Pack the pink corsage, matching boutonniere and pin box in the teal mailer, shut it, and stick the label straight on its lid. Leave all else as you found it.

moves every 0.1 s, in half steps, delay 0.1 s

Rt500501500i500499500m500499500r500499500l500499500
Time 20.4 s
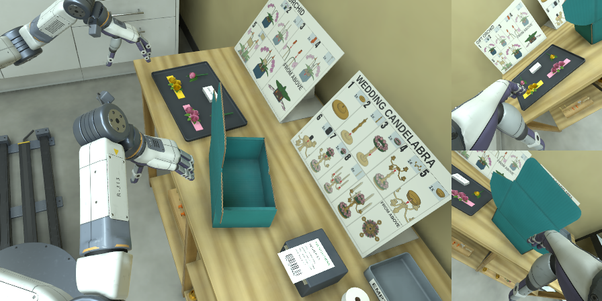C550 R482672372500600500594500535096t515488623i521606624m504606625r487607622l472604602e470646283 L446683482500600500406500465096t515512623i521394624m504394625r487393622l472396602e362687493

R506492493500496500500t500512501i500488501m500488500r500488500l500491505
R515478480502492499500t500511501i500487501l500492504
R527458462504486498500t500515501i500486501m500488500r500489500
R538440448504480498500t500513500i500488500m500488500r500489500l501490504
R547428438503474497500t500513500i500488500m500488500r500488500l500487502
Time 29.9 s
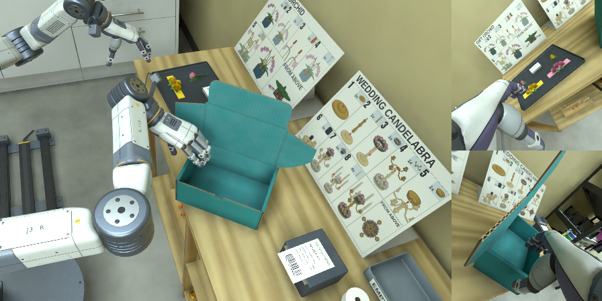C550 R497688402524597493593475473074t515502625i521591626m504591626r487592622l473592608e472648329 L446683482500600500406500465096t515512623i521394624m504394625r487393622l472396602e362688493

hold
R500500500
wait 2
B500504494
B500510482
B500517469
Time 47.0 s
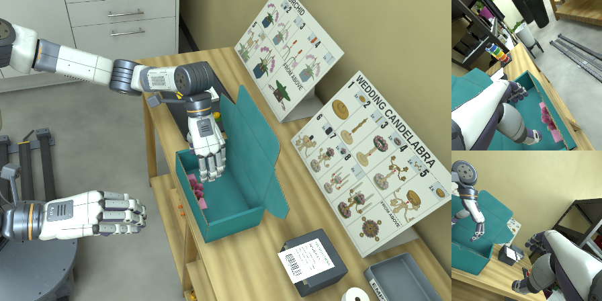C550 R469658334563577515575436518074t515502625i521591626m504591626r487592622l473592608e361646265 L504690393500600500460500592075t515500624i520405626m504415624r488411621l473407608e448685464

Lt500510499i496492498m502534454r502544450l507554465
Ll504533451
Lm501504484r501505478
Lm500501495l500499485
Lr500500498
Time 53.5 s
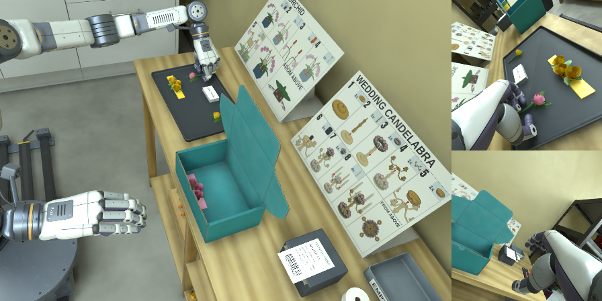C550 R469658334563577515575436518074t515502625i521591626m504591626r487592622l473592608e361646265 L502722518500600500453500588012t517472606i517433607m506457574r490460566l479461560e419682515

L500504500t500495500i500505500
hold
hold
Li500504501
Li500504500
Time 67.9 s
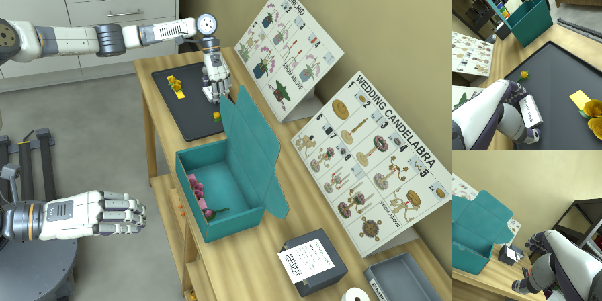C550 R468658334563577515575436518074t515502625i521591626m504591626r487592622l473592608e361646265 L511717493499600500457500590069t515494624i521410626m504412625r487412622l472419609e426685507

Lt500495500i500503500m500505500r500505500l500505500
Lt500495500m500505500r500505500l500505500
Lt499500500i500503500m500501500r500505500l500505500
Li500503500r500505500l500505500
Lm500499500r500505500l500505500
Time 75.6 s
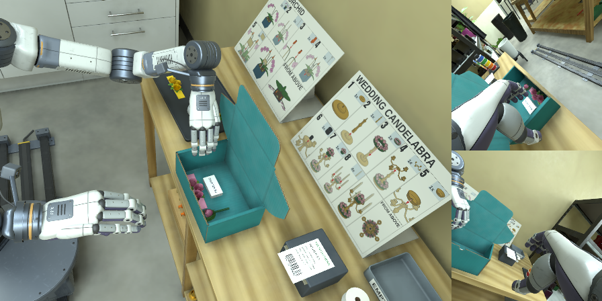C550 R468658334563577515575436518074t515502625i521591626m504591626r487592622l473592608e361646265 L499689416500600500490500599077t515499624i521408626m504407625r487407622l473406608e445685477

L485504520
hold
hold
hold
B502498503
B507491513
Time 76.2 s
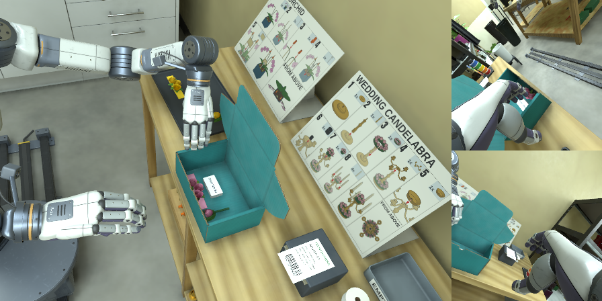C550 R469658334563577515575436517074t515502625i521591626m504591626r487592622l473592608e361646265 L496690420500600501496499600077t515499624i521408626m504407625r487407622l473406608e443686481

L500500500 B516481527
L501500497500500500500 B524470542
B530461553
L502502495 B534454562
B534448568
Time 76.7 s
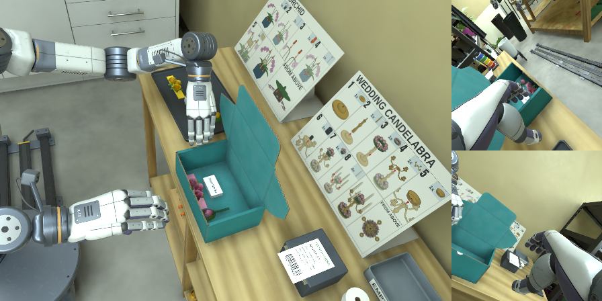C550 R483658336560577523571436527074t515502625i521591626m504591626r487592622l473592608e390646251 L499690425500600500483500598077t515499624i521408626m504407625r487407622l473406608e437686478

B532445570
B530444569
B525446565
B520452557
B514462545
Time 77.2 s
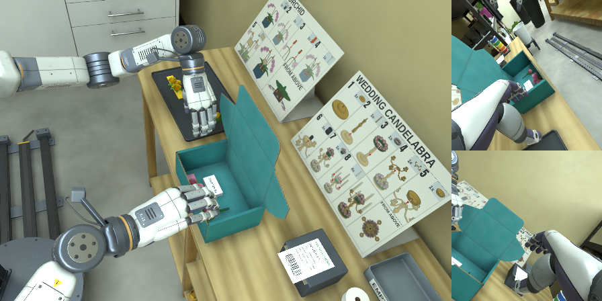C550 R502658341553577536564436543074t515502625i521591626m504591626r487592622l473592608e425646238 L497690431500600500461500592077t515499624i521408626m504407625r487407622l473406608e425686470

B508472533
B504484520
hold
hold
hold
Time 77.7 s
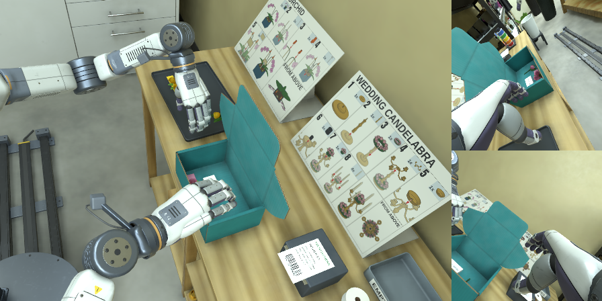C550 R508658344549577541559436549074t515502625i521591626m504591626r487592622l473592608e443646234 L494690433500600500451499587077t515499624i521408626m504407625r487407622l473406608e418686464

hold
hold
hold
hold
hold
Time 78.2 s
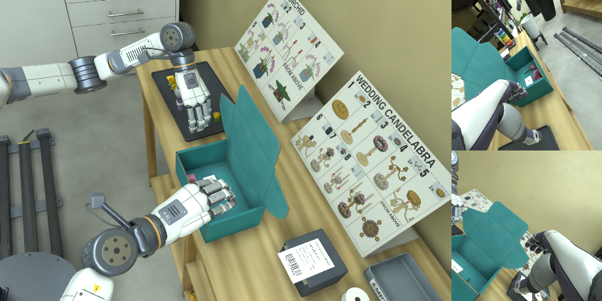C550 R507658344549577541559436549074t515502625i521591626m504591626r487592622l473592608e442646234 L494690434500600500451500587077t515499624i521408626m504407625r487407622l473406608e418686464

Rt503502500i500502500
Rt529518500i501511498m500509500r500503500
Rt552544488i503533488m500527499r499512498l497507497
Rt553568470i504543478m500550486r497532492l494515492
Rt524578455i504537476m500545483r496541484l489526483
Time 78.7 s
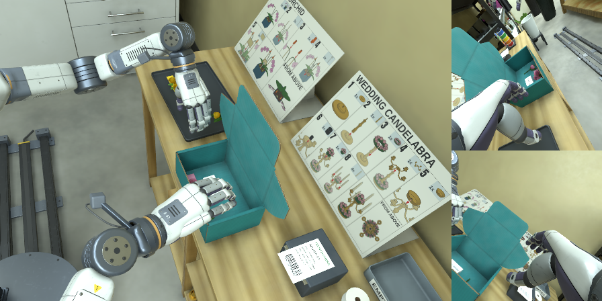C550 R508658344549577541559436549069t554527621i523613620m504609626r487599621l472594607e442646234 L494690434500600500451500587077t515499624i521408626m504407625r487407622l473406608e418686464

Rt493564459i503521483m500533479r496535483l490525480
Rt482538475i502509491l492519483
Rt484516491i501504495m500508492r499510491l497508491
Rt491505499r500506494
R503500507t496502500r500504495
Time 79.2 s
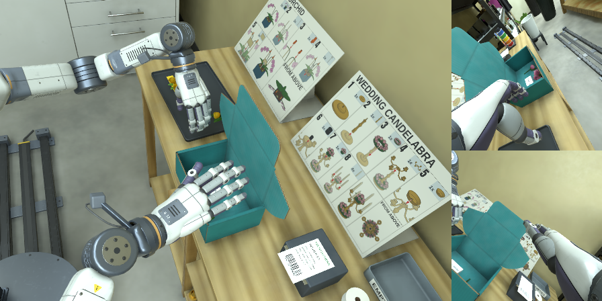C550 R507658344549577541559436549030t559603575i527642598m504652603r483642601l461622587e442646234 L494690434500600500451500587077t515499624i521408626m504407625r487407622l473406608e418686464

R510498522500502500500l500501498
R520496544500504500500
R530496568500504500500r500499500
R538496584500506500500t501500500r500499500
R539496592500506500500r499503495e557494588
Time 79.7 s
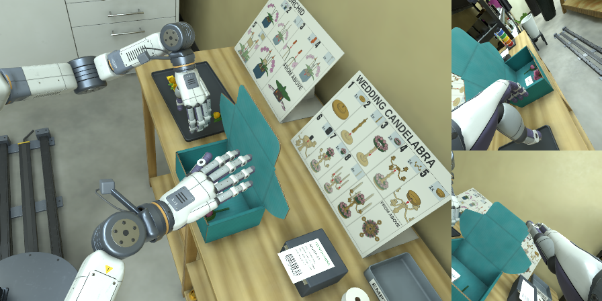C550 R512657355550577540560436548029t556604574i527643596m504653602r483641603l461623585e452645246 L493690434500600500451499587077t515499624i521408626m504407625r487407622l473406608e418686464

R540492594500506500500r499505494e552490597
R542492593502508499500e545488600
R541494591501508497500t499500500e538494599
R539494588499506498500
R533494575500506500500
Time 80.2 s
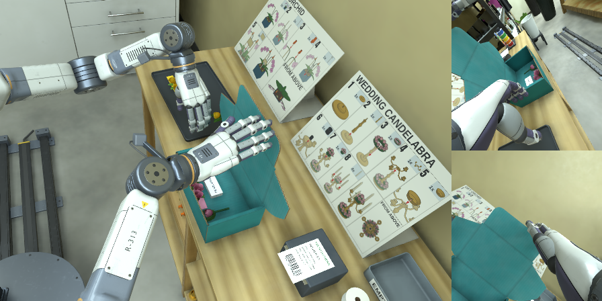C550 R522655376552577537563436544030t557604574i527643596m504653602r482642602l461623585e462643267 L493690434500600500451499587077t515499624i521408626m504407625r487407622l473406608e418686464

R525496557
R516498535
R507498515
hold
R499500498
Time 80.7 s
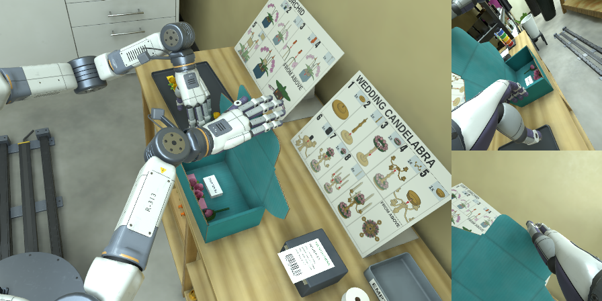C550 R528654389553577536564436543030t556604574i527643596m504653602r482642601l461623585e465643281 L494690434500600500451500587077t515499624i521408626m504407625r487407622l473406608e418686464

hold
hold
hold
R500500500500502500500 Lt514492501i500493498m500497500
Lt543469496i502479494m500483500r500492499l499498499
Lt557442480i504463483m500461493r498479497l496490495
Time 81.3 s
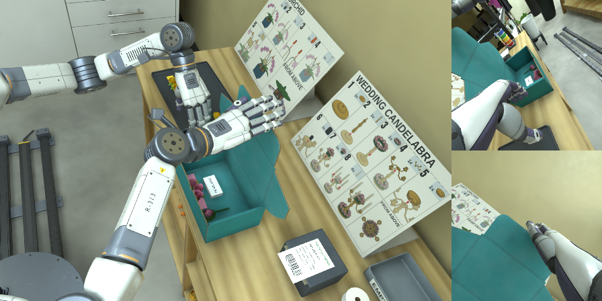C550 R528654389554577535564436542030t556604574i527643596m504653602r482642601l461623585e465643281 L493690434500600500451500587075t530491626i521400624m504403626r487406622l472406608e418686464

Lt542424461i505460477m500451483r496461486l491479487
Lt502423453m501462482r496463483l489473480
Li502488490m501480487r497471481l491481484
Lt482473481i501493493m500491492r499486489
Rr500499500 Lt492492495m500494493r499493493l498496495
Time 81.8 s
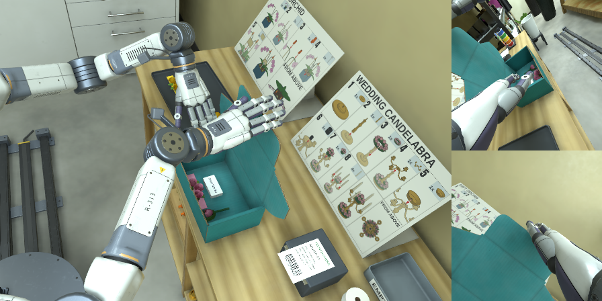C550 R528654389554577535564436542030t556604574i527643596m504653602r482642601l461623585e465643281 L494690434500600500451500587028t560399576i526360601m505351607r483359601l462382592e418686464

Rr500503496 L500502500t496497499r499497496
L496514495497498497500t497500501m500497497l499496496
R500502500 L492532488491496495500t498499500l499495494
R500512500 L487556482485492491500r500499500l499496495
R500524500 L484570479482490488500
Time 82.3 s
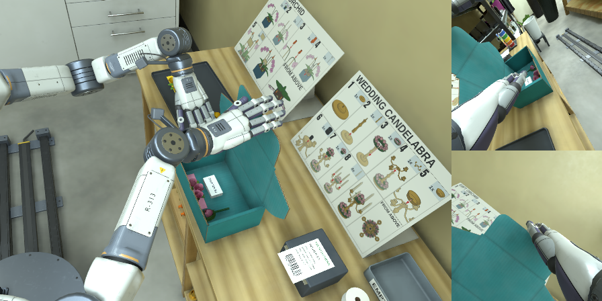C550 R528655389554577535564436542030t556604574i527643596m504653602r483642601l461623585e465643281 L493694432502600496450504586030t556396575i527357597m504346602r482356597l461379588e416689465

R499530498 L485572481482492488500
R497528499 L490560487487494490500t501500500
R491522495e499506494 L494546492
R483522490r500501498l500499501 L498536496497500499500
R475524489r500500499l500499501 L502524499t497499500r500499499
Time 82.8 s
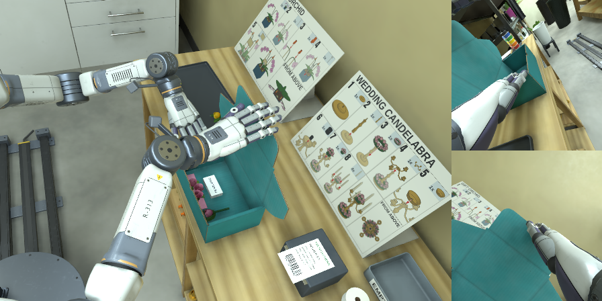C550 R525660388555576536563435542030t556604574i527643596m504653602r483646597l460624584e465647279 L490709428511598485446518582030t557397574i527357597m504346602r482353595l461380588e403703465

R475528489 Lt496499500r501500500
R478530490500500504500r500496503l499499502 Lt497499500r501502502
R478534490r500496503 L503512501t501501500m500501501
R478538490r500496503 Lt502501500r501503504
R475542489r499496503l500496505 Lr501504505
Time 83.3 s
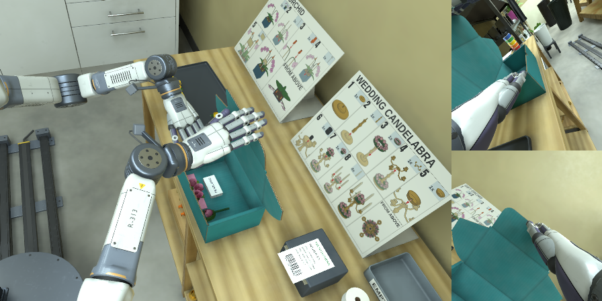C550 R518662385557574536561433542030t556604574i527644596m504653602r483647595l460626582e465650275 L490710427512598484446520582030t555396574i527356596m504347602r481352593l461380588e402703464

R475548489r499495503l500495506 Li500501501r502504505
R477554488i500500501r500496503e496518482 Lr502505505
R481566491i500500501r500497501e498522486 Li500501501r502505505
R485572491r500501497l501493509e496530486 Lr502506505
R490572493i500497504r500501499l501493508e496536486 Lr502506505
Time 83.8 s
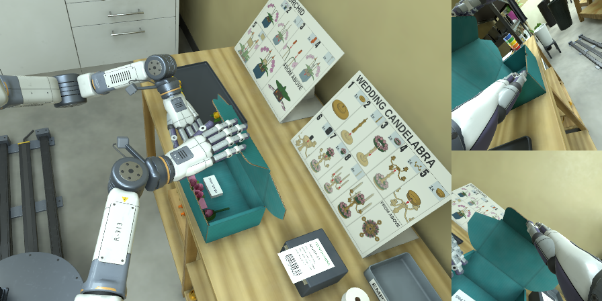C550 R510672382556575536562434542030t556604574i527645596m504653602r482644596l460624583e464655271 L490710427513598484446521582029t555396574i527357597m504347602r482353595l461379588e402703465

R495566494r500501501e496534491 Lr502505504
R498564495i500499501r500501501l500495505e496536495 Li500500501r501505503
R500560496i500500499r500499502l500497503e496534495 Lr501505504
R501554497l499497502e496530495 Lr501504504
R504544498l499498501e497524497 Li500501502r500502503
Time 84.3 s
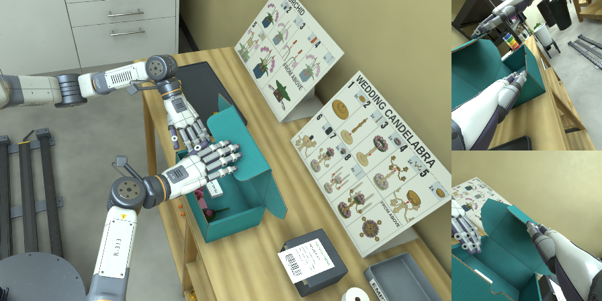C550 R509686380555576536563435542030t556604574i527643597m504655600r482646596l461620588e463664269 L490710427512598484446520582031t555396574i527354594m504346601r483357596l461379588e402703464

R502514499e499504498 Lr500503504
R502480499m500498503r500499502l500502499e502482499 L501508502i499502503
R503448501l500504497e504460500 L501492502i499503503m500501501
R504430505m499497504r500498503l500503497e505450502 L499472503504498505500i499503503r500503504
R506422508m500499501r500499501e505448506 L490446507502492505500r500503504
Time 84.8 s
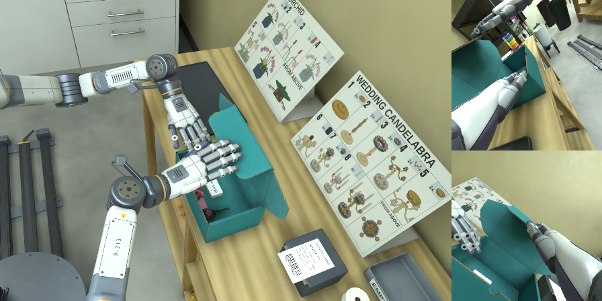C550 R509681380554576535564435542030t556604574i527643597m505654601r482646597l460623586e463661269 L490709427511598484446519582030t555396574i527356596m504347602r483358598l461379588e402703464

R510420509501500502500l500500499e503450507 L479428512501482508500m500499500e503480512
R515432500509500505500e499464498 L468432517502474510500r500499500e489472525
R519444489516502512500 L460448518501466513500r500497498
R521464478523504518500 L465462516498464514500m500500499r500497497
R519474470529504522500l500500501 L472472510493464514500m500499498r500497497
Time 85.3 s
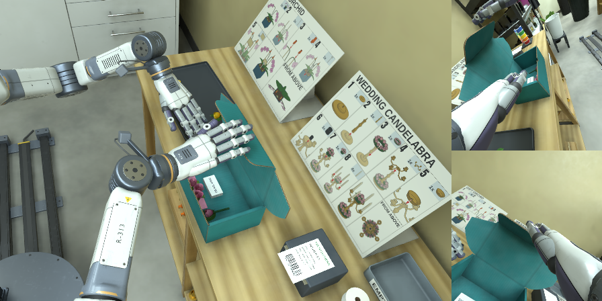C550 R513663379548576542569437535030t556604574i527643597m505653602r482645598l460623584e463651268 L482693432505599487426512567030t555396574i526357597m504346602r483357599l460379588e400696471

R519484465533504525500 L483480506490464513500m500499499
R519484465532504523500 L489486500488464512500m500501500
R518486468532504523500 L491490500486466513500m500501501
R517484468532504523500e487516471 L491492500484466514500m500501501
R519486470532504523500e486510469 L492492501483466512500
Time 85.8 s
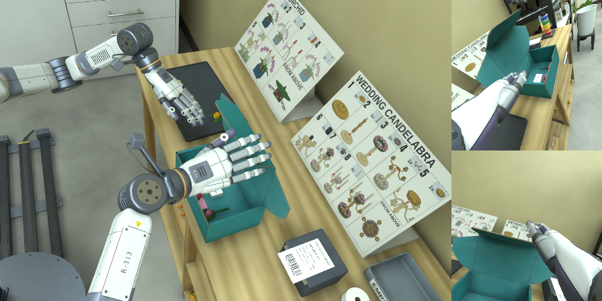C550 R517658372535570562583446515030t556604574i527643597m505653602r482645598l460623585e460657259 L478689432499597476408509539030t555396574i526357597m504346602r483355597l460379588e396695473

R521488469533504525500e488516477 L491490500485466511500
R525494472533504525500e489522481 L491490500486464513500e493502503
R531496475532504523500 L493490499486464513500l500501500
R537502479530504524500 L493492499485466511500
R541502484530504524500 L493488499485466511500
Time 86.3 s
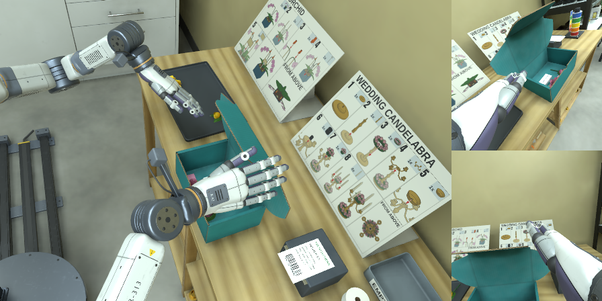C550 R522656366524557578592461500030t556604574i527643597m505653602r482645598l460623585e457660254 L476687431499593464401502510030t555396574i526357597m504346602r483355597l461380589e394696474

R545512484532504523500 L496488500483466510500l499496495
R549516487532504523500 L502486499481466506500
R552518488532504523500 L510486498479468503500l499496495
R553518492532504523500 L516486497478470499500
R553516492533506525500e506516517 L521484497475470498500
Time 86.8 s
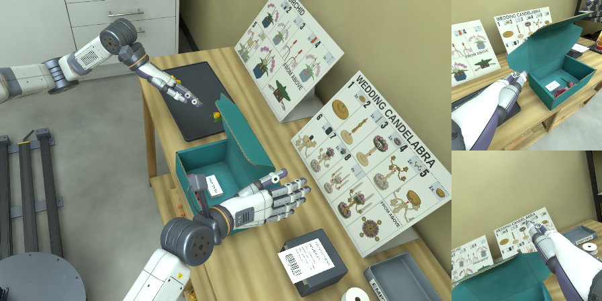C550 R536658363516534592598486488030t556604574i527643597m505653602r482645598l460623585e457668256 L478682430508585448403496478030t555396574i526357597m504346602r483355597l460380588e393697473

R552516494530506524500 L524482496474472496500
R554518498530504524500 L526480495473470494500
R554520504532504523500 L526480495475470494500
R553520511532504523500 L526482495475470494500
R552518518530504524500 L524482496475470494500
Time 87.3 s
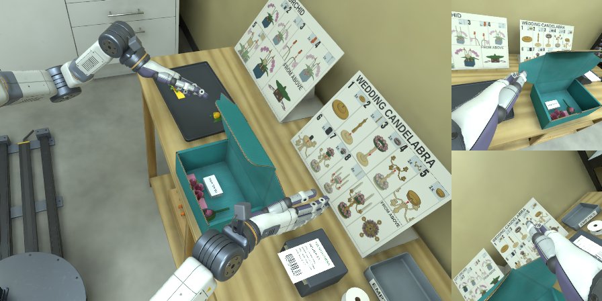C550 R550662363515510598598512484030t556604574i527643597m505653602r482645598l460623585e460671264 L485677428528570434412492454030t555396574i526357597m504346602r483355597l461380588e396702469

R544514520524504520500 L526484495475472494500
R534512518519504513500 L526482495474472492500
R519508509510504509500e505500520 L531484497474472490500
R508504503503502503500 L539484500474472490500
L547486503475474487500
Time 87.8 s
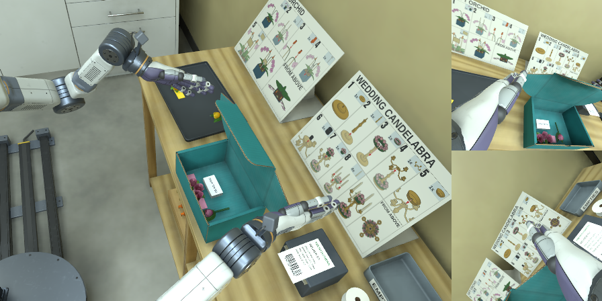C550 R557664367517498599596525484030t556604574i527643597m505653602r482645598l460623585e462672272 L493672428548553430423486437030t555396574i526357597m504346602r483355597l461380588e399707463

R500500500 L553486507475474483500
L560488511474476481500
L562488512474476481500
L564488511476476480500
L564488511475476478500
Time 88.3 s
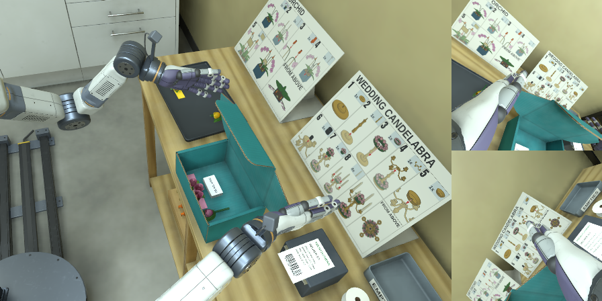C550 R557664366517498599596525484030t556604574i527643597m505653602r482645598l460623585e462672272 L510667430571526434437480425030t555396574i526357597m504346602r483355597l460379588e407714450

L567490512475478478500
L566492514477480478500
L559494513479484479500
L545496513484488483500
L526498508491492491500
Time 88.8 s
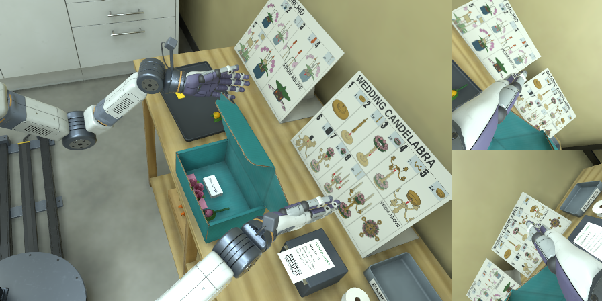C550 R557664366517498599596525484030t556604574i527643597m505653602r482645598l460623585e462672272 L525664434582501443445476420030t555396574i526357597m504346602r483355597l460379588e413717438

hold
hold
hold
R492500512 L505500487
R486500522 L510500474
